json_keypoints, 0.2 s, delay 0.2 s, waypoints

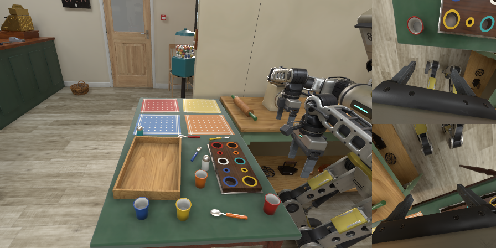R 326 -100 149, 0 0 -100, 0 100 0, 110. L 369 184 138, 0 0 -100, 3 -100 0, 88. Base. Camera 704 740 543, 6 -88 -46, -99 -9 4
{"right": {"points": [326.3, -100.3, 269.5, 326.4, -165.3, 149.5, 326.4, -35.3, 149.5]}, "left": {"points": [369.2, 184.4, 258.1, 370.5, 130.1, 138.3, 367.0, 238.0, 138.0]}, "base": [0.0, 0.0, 0.000]}

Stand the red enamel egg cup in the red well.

{"right": {"points": [326.4, -100.2, 269.2, 326.4, -165.2, 149.2, 326.4, -35.2, 149.2]}, "left": {"points": [427.7, 235.2, 262.0, 427.7, 186.6, 142.0, 427.7, 283.6, 142.0]}}
